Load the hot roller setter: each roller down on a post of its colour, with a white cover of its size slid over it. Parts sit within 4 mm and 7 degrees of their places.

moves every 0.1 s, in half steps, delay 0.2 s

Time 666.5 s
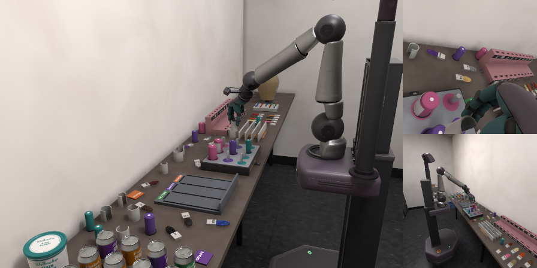C519 R537611609500600501464499593025t515527624i524567625m507566625r490543556l478541551e610511543

R563526510500552500500
R556532508500550498500
R545536508500546498500
R530534504500536498500
R518528502500526500500
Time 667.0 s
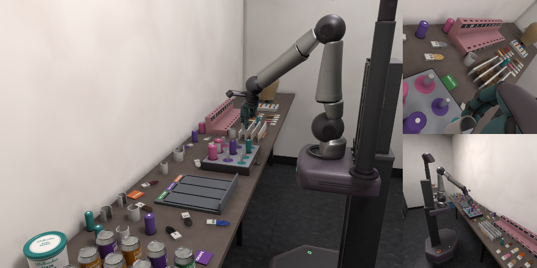C519 R549616611500600501498499600025t515527624i524567625m507566625r490543556l478541551e610511542

R510518502500516500500
hold
hold
R502500500
hold
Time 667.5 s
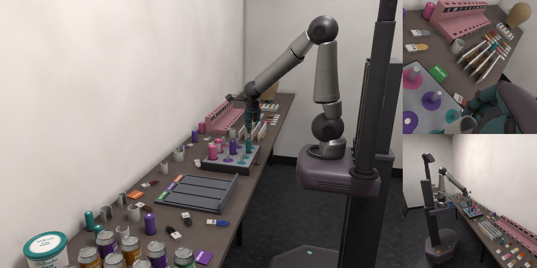C519 R552621611500600501513499599025t515527624i524567625m507566625r490543556l478541551e605511544

hold
R502514500500502498500
R502528500500504498500
R502540500
R502544498
R502544498
R502544500
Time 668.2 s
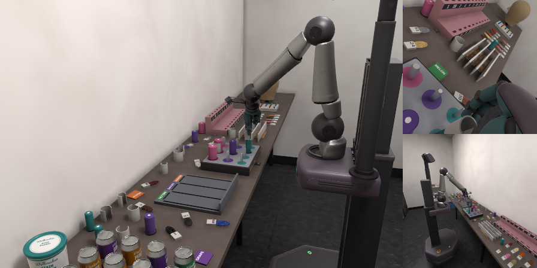C519 R552624611501600501515499599025t515527624i524567625m507566625r490543556l478541551e601512545

R502546500
R502546500t502517495i498490497m499492497
R502546500t502516496m499493497
R502546500t502515496i498491497
R502544500
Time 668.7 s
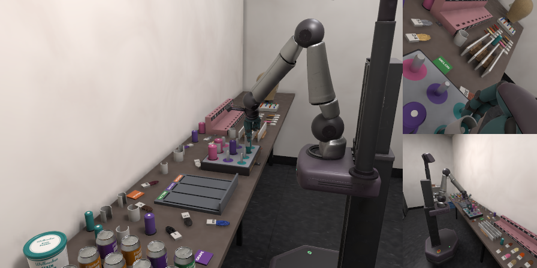C519 R552633611501600501515499599025t515527624i524567625m507566625r490543556l478541551e593514546

R502538500i499491498
R502528498502500500500
hold
Rt501517495i498490497
R500506500t502519495i498488497m500493498
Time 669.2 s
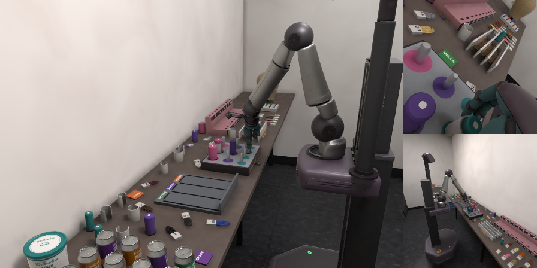C519 R552640611501600501515499599025t515526624i524567625m506565624r490543556l478541551e585516548

R500506500t502521494
hold
Rt502515496i499490498m500494498
R500502498t501505499i500497499m500498499
R502500498t500499500i500501500m500501500
R502498498t500497500i500503500m500503500
R502494498t500495500i499505500m500505500
R502474500t500493500i500507500m500509501r500498504l501499504
R500452498t500495500i500504500r500499504l500499503
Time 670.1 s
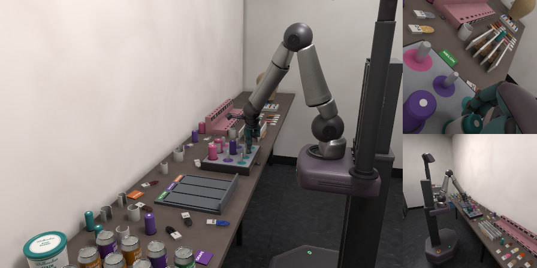C519 R552641611501600502515498599028t515525624i524569625m506566624r490543556l478541551e585516547

R492426488500492500500r500498507l501498506
R480410471498484500500t500496500i500503500m501504500l500499503
R460422440498472500500r500500504
R439448411498462500500r500500502l501500502
R423476389500456500500m500501500r500500502l501500502
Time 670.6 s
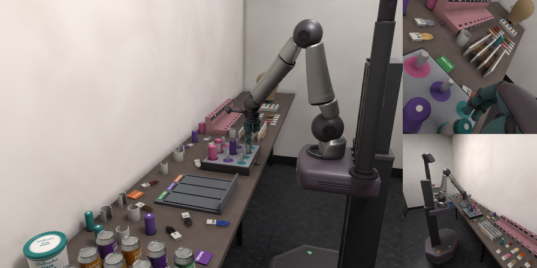C519 R551632610502600502512498599042t515519624i523575625m506575625r490540562l478539556e595513545

R415492380500452500500r500500502
R412500377500452502500l500500502
R414504377498452502500r500500501
R414506377498452502500
R412506377498452502500
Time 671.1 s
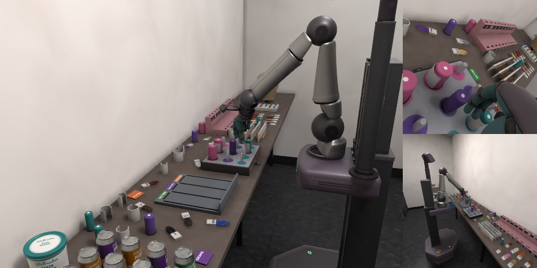C519 R537625590501600502484498599047t515516624i523578625m506578625r490541566l478539559e603511542

R412506375498452502500
R412506375498452502500
R414504375498452500500
R414504377498452500500
R414504377498452500500
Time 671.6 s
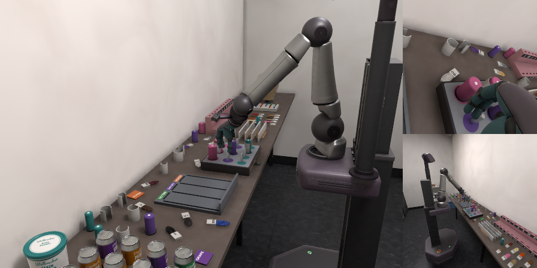C519 R520626566500600501454499589047t515516624i523578625m506578625r490541566l478539560e598512539

R414504377500452502500
R414506377500452502500
R414506375500452502500
R414504377498452502500
R414504377498452502500
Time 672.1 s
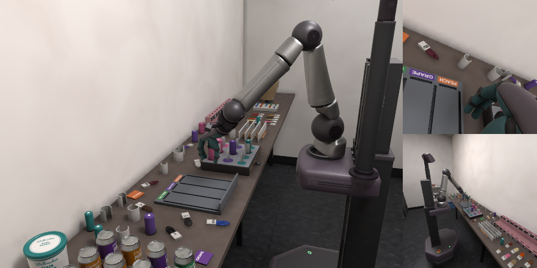C519 R503628541500600501428499569047t515516624i523578625m506578625r490541566l478539560e588515536

R414504377498452502500
R414504377498452500500e431536489
R412504375498452500500e428540493
R414504377498452500500e426546494
R414504377498452502500e424550492
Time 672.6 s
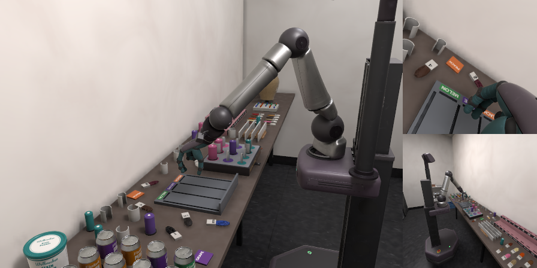C519 R486629517500600501410500543047t515516624i523578625m506578625r490541566l478539560e576521532

R413504379498452502500e422558493
R414504377500452502500e420566493
R415506380500452502500e418574493
R420512387498454502500
R429518401498458502500
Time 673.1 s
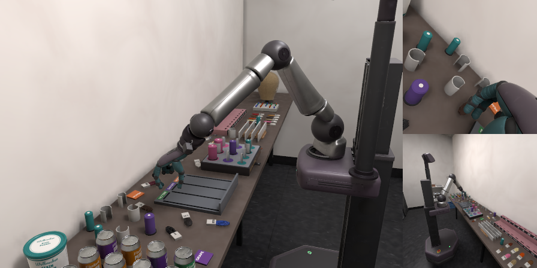C519 R469630493501600500401501512047t515516624i523578625m506578625r490541566l478539560e561531531

R448526427498468502500
R467530454498476502500
R485524476
hold
hold
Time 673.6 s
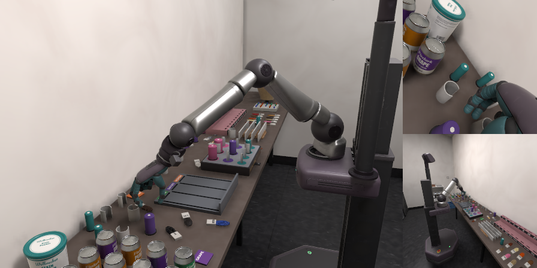C519 R456634474501600500401501486047t515516624i523578625m506578625r490541566l478539560e548545529

hold
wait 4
R503496503
hold
hold
R502498502
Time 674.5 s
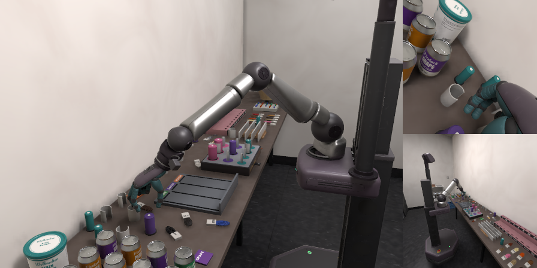C519 R455636473500600499401500483047t515516624i523578625m506578625r490541566l478539560e546546529

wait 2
R499514504502500500500
R497532505
R497548505
R499552504t500505500i500495500m500495500
R502548502
R502540502i500495500m500495500
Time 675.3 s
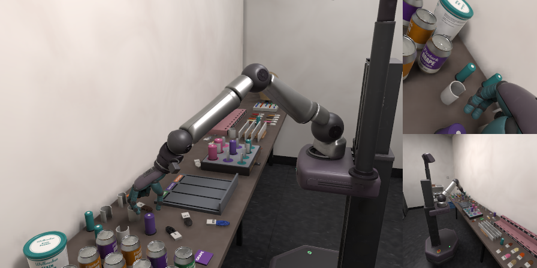C519 R454639474500600500401500483047t515516624i523578625m506578625r490541566l478539560e545548528

R502526500t500504500i500495500m500495500
Ri500495500m500495500
Rt500503500i500495500m500495500
Rt500504500i500495500m500495500
Rt500504500i500495500m500495500
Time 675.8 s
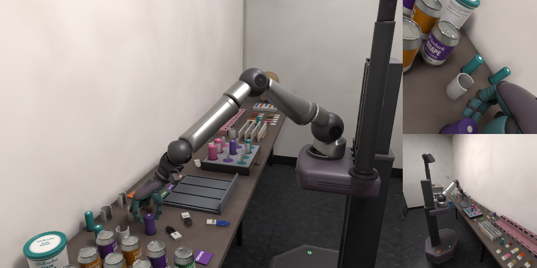C519 R454647474500600500401500483033t515522624i523570625m506570625r490541566l478539560e543551526

Rt500499500i501500500m500495500
Rt501505499i500498499m500499499
Rt501511497i499496498m500497498r500500497l501500498
Rt501514497i499494499m500496498
Rt501510498i499496499m500496498r500500497l501501497
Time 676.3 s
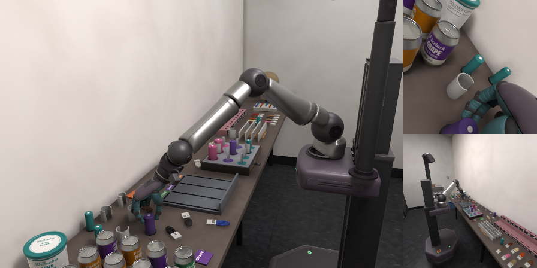C519 R454647474500600500401500483028t515522624i524566625m506565626r490541566l478539560e543551526

R502494500i499495499r500500497l501501497
R504476501t501510498
R505450503i499494499m499495499r500500497l500500498
R514416513500502500500r500500497l500500498
R525392526500504500500l500500498
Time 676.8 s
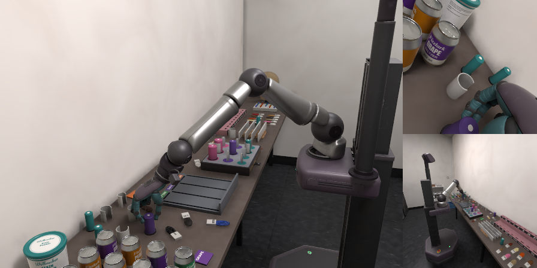C519 R454647474500600500401500483026t515525624i524566625m507566625r490541562l479540555e544551526

R542382544500506500500t501511498m500495498r500501497l500501498e554424544
R561384560500506500500t501513497i499493498l500501498e568414554
R575396578500508500500m500494498r500501498l500501498e582410558
R587410588500508498500r500501498
R596424596500508498500
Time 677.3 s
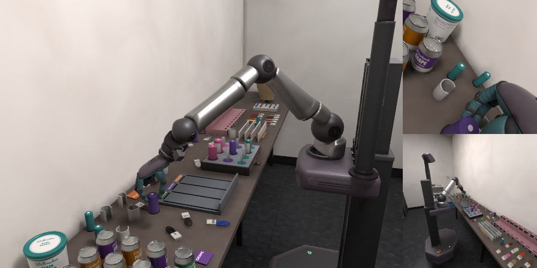C519 R459628479500600500401500485026t515525624i523566626m506565625r490541558l478541552e552539533

R601436601500506498500r500501499
R602446606500506498500
R604454608500506500500
R600462614500508500500
R598468617500508500500
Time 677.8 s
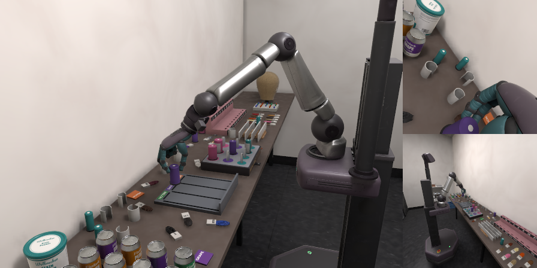C519 R476613497500600500401500490026t515525624i523566625m506565625r490542556l478541551e572522544

R592476622500508498500
R589482628500508498500
R584490631
R580494634500508498500t500513497
R575498635
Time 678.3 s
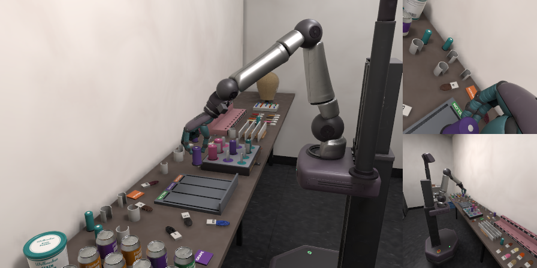C519 R494607520500600500400500495026t515525624i523566625m506565625r490542556l478541551e596513549

R571502638500508500500
R568506639
R564508641500508500500
R562512642502508500500
R559514644502508500500
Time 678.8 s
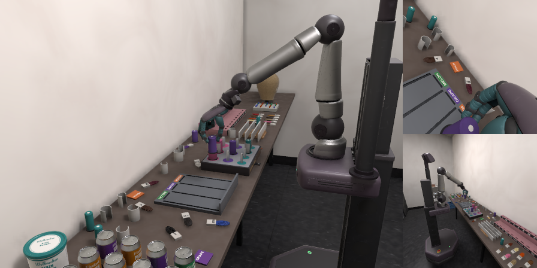C519 R509608547500600500400500500026t514525624i523566625m506565625r490542556l478541551e612511546

R557518643502506500500
R553522642500506500500
R550532631500506500500
R543540616500506500500e489508563
R533544585
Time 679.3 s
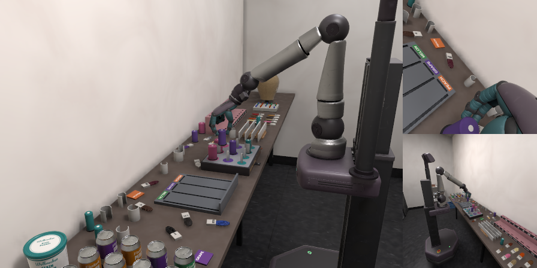C519 R519611574500600501400500505026t514525624i523566625m506565625r490542556l478541551e614510545

R521542554
R511530525502502500500
hold
R503506503
hold
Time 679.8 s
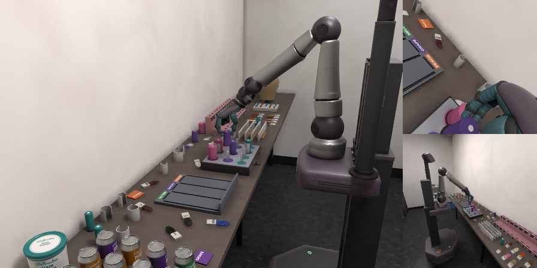C519 R525618590500600500400500508026t514525624i523566625m506565625r490542556l478541551e612512556

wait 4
R500500498
hold
hold
hold
R504514499498500502500
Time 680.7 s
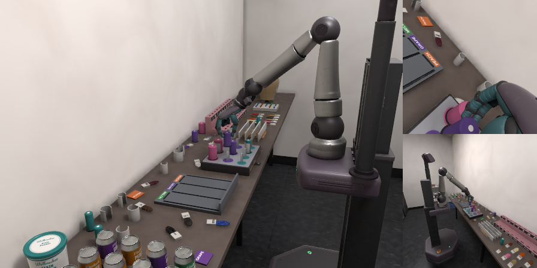C519 R525619591500600501400500508026t514525624i523566625m506565625r490542556l478541551e612512557

R507530497495500503500
R507544497
R506548499495500503500
R504546499
R502546500
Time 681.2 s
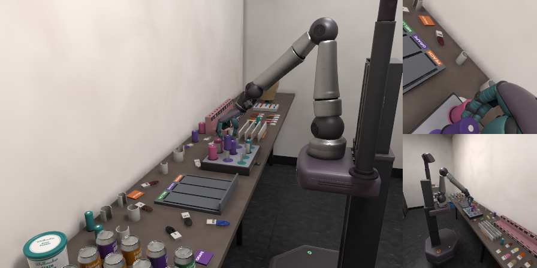C519 R526624590499600499400499508026t514525624i523566625m506565625r490542556l478541551e611513560

R502544500
R502544500
R502542498
R502538498
R500526498
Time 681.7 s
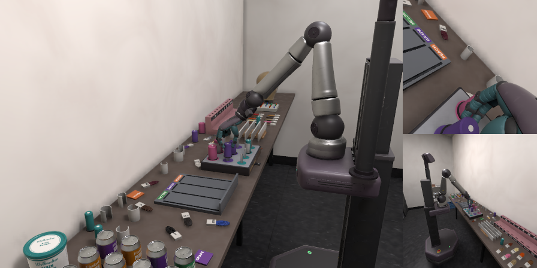C519 R526633590499600498400499508026t514525624i523566625m506565625r490542556l478541551e610516571

hold
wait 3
R500500500t501507499i500497499m500497499
R500498500t501500500i500500501m500499500
Rt500498500i500502500m500502500
R500494500t500496500i500504500m500504500
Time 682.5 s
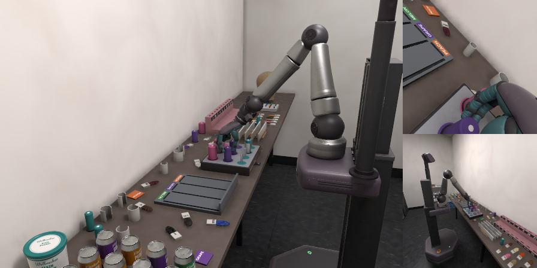C519 R526637590499600498400499508026t514525624i523566625m506565625r490542556l478541551e609519577

R500474500t500493500i500509499m500510500r500499502l500499501
R499452504500502500500r500498506l501497503
R488434526500508500500t501498500i500505500r500499505l501498505
R476430556502516500500t501498500i500504500m500504500r500499503
R462446592502524500500r500500502l500500502
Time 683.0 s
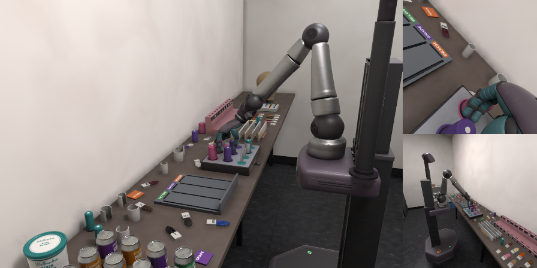C519 R526634590499600498400499508041t514518624i524574625m506574625r490541558l478540552e609517574

R452468617500530500500r500500502l500501503
R447488632500532498500r500500502
R444498639500532498500r500500502
R441502641502532498500r500500502l500500501
R441504643502534498500r500500502
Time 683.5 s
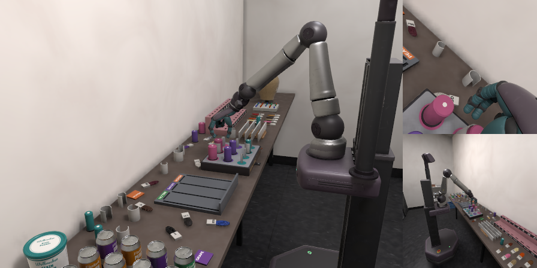C519 R518625607499600498403499523047t515516624i524578625m506578625r490541563l478540558e603516569

R441504641502534500500r500500502l500499501
R441504641502534500500
R441504641504532501500
R441504641504532499500
R441506641502532498500
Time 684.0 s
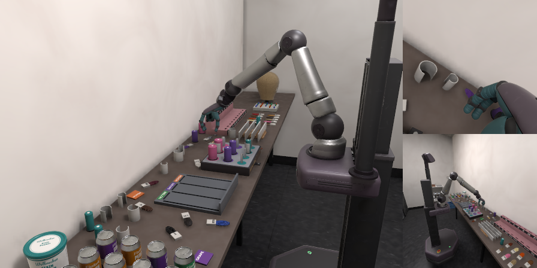C519 R506626634499600498410500544047t515516624i524578625m506578625r490540566l478539559e588524578

R442506639502532498500
R442512639502532500500
R442518635502532500500
R447532624502532500500
R453544604502528500500
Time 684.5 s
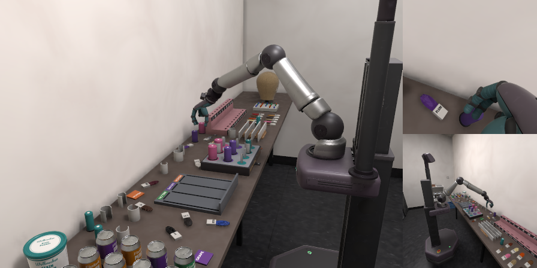C519 R495627662500600499422501562047t515516624i524578625m506578625r490540566l478539559e570539586

R468550573502522500500
R481548543502516500500
R492534519502510500500
hold
hold
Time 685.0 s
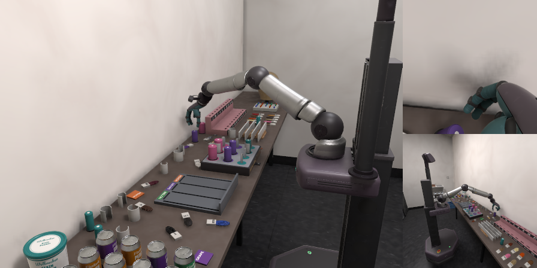C519 R486635681500600499434501575047t515516624i524578625m506578625r490540566l478539559e559560595

hold
hold
R506512499
R508524500
R508538500
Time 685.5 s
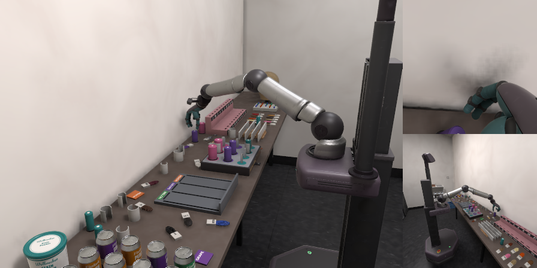C519 R486638682500600500436500577047t515516624i524578625m506578625r490540566l478539559e558562595

R506542499t500505500i500495500m500495500
R502538498
R502532498t500505500m500495500
Rt500504500i500496500m500495500
Rt500504500i500496500m500495500
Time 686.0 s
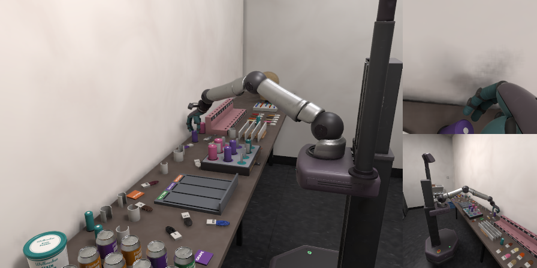C519 R487645683500600500436500577039t515520624i524573625m506573625r490540566l478539559e557564596

R500502498i500496500m500495500
Rt500504500i500496500m500495500
Rt500504500i500496500m500495500
Rt500499500i500496500m500499500
Rt500501500i500501500m500499499
Rt500507499i500499500m500496499r500500499
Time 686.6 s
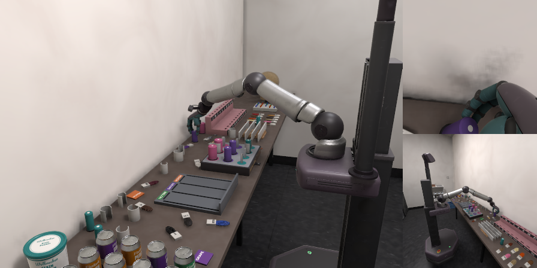C519 R487647682500600500436500577028t515524625i524567625m506566626r490540566l478539559e557565597

Rt501513497i499497499m500494498r500500497l501500497
Rt501514497i499494499m500493498
R502494498t501514497i499493498m500492497r500500497
R502474498500498500500r500500497l501501497
R505450495500494500500
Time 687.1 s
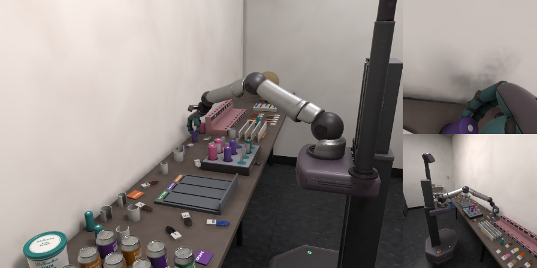C519 R486647682500600500436500577026t515526624i524567625m506566626r490540564l479539557e557565597

R520420482500484500500r500500497
R538402465500476500500r500500497l500500498
R563398444500468500500
R581406425500462500500t501515496r499501497l500500498
R595424408500460500500m500492497l500501498
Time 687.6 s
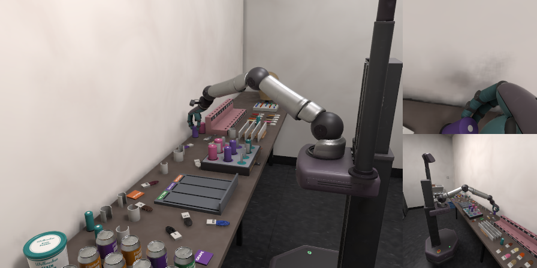C519 R489638681500600500431500573026t515525624i524566625m506565626r491540560l479540554e561558596

R601438399500458500500e612386463
R607452394498458500500r500501499l500501499
R609460391498458500500
R611466391498460500500
R612470389498460500500r500502499l500501500
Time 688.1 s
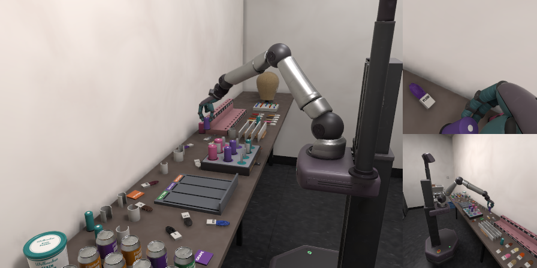C519 R506623664500600501415500553025t515526624i524566625m506565626r490541557l479541551e581534590

R612472389498460500500
R611474391498460500500
R606484398498462500500
R595496408498464500500
R572514432498470500500
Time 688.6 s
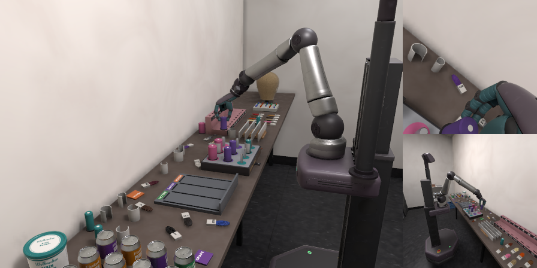C519 R527617644500600501404500528025t515526624i524566625m506565626r490543556l478542551e603521580

R549526453498478500500
R526524475
hold
hold
hold
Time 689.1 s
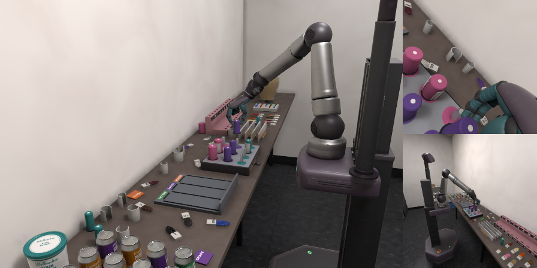C519 R541619631500600501400500510025t515526624i524566625m506565626r490543556l478542551e612517574

hold
R500514500
R498530500
R498542498502500500500
R500546498
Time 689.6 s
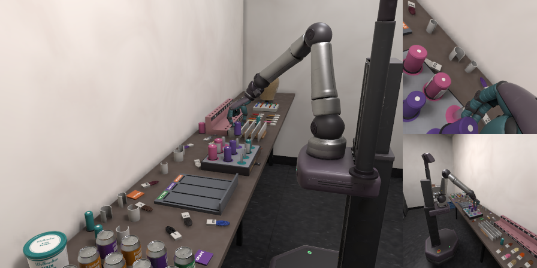C519 R541621630501600500400501509025t515526624i524566625m506565626r490543556l478542551e612517574

R502544498
R502544498
R502544500
R502544500
R502540500
